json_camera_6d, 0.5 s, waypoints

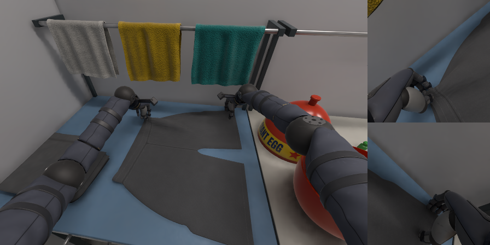R 241 -52 850, 0 72 69, -2 -69 72, 52, tips 14 13 124, 21 80 126, 4 80 125, -12 81 122, -28 83 109. L -185 -20 785, 0 74 67, -15 66 -73, 0, tips 16 -45 121, 22 -60 126, 3 -57 124, -12 -52 122, -28 -54 109. Base. Head 0 42. Camera 1327, 0 -74 -67
{"right": {"position": [0.241, -0.052, 0.850], "rotation": [-1.000, 0.012, -0.015, -0.020, -0.693, 0.720], "gripper": 0.052, "thumb": [0.014, 0.013, 0.124], "index": [0.021, 0.080, 0.126], "middle": [0.004, 0.080, 0.125], "ring": [-0.012, 0.081, 0.122], "little": [-0.028, 0.083, 0.109]}, "left": {"position": [-0.185, -0.020, 0.785], "rotation": [0.989, 0.100, -0.112, -0.150, 0.663, -0.733], "gripper": 0.000, "thumb": [0.016, -0.045, 0.121], "index": [0.022, -0.060, 0.126], "middle": [0.003, -0.057, 0.124], "ring": [-0.012, -0.052, 0.122], "little": [-0.028, -0.054, 0.109]}, "base": [0.000, 0.000, 0.000], "head": [0.000, 0.734]}

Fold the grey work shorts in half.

{"right": {"position": [0.241, -0.049, 0.853], "rotation": [-1.000, 0.013, -0.015, -0.020, -0.693, 0.720], "gripper": 0.038, "thumb": [0.016, 0.027, 0.123], "index": [0.021, 0.072, 0.125], "middle": [0.004, 0.077, 0.125], "ring": [-0.012, 0.074, 0.122], "little": [-0.028, 0.076, 0.109]}, "left": {"position": [-0.185, -0.020, 0.787], "rotation": [0.989, 0.100, -0.111, -0.150, 0.662, -0.735], "gripper": 0.000, "thumb": [0.020, -0.069, 0.108], "index": [0.020, -0.038, 0.117], "middle": [0.004, -0.048, 0.121], "ring": [-0.012, -0.052, 0.122], "little": [-0.027, -0.054, 0.109]}, "base": [0.000, 0.000, 0.000], "head": [-0.001, 0.734]}
